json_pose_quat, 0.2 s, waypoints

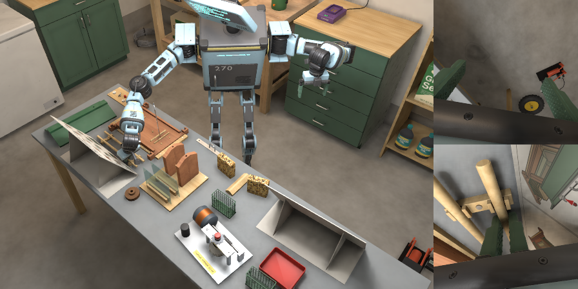R 520 -567 22, -29 -31 -90, 73 -68 0, 11. L 404 366 314, 0 0 -100, -8 100 0, 110. Base. Camera 1820 -82 1440, -70 -1 -72, 1 100 -3
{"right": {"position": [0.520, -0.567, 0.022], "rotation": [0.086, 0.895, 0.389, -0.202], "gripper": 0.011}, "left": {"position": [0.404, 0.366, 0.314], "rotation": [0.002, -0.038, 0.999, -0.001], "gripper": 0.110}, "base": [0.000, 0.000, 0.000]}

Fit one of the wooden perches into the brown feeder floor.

{"right": {"position": [0.525, -0.557, 0.072], "rotation": [0.087, 0.896, 0.387, -0.200], "gripper": 0.000}, "left": {"position": [0.403, 0.365, 0.314], "rotation": [0.002, -0.034, 0.999, 0.000]}}
